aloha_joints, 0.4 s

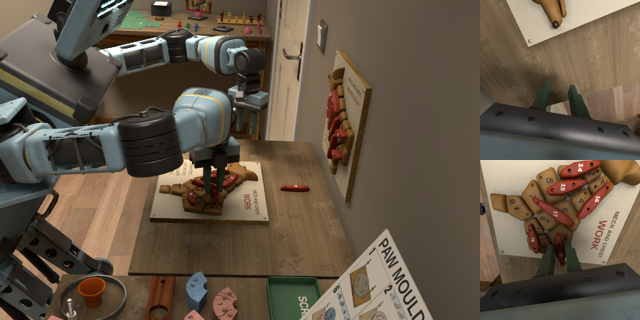R joints 142 29 -106 108 106 -79 144, 472 -103 66, 0 0 -100, 94 35 0, 20. L joints 129 39 -91 90 96 -94 108, 565 219 79, 0 0 -100, -84 54 0, 34. Torso joints 350. Camera 465 -1131 695, 6 88 -47, 100 -4 6
[2.259, 0.679, -1.589, 1.565, 1.681, -1.644, 1.887, 0.31, 2.472, 0.507, -1.848, 1.876, 1.843, -1.385, 2.514, 0.18, 0.350]

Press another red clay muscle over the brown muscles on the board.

[2.259, 0.679, -1.589, 1.565, 1.681, -1.644, 1.887, 0.31, 2.455, 0.505, -1.855, 1.880, 1.824, -1.373, 2.512, 0.00, 0.350]
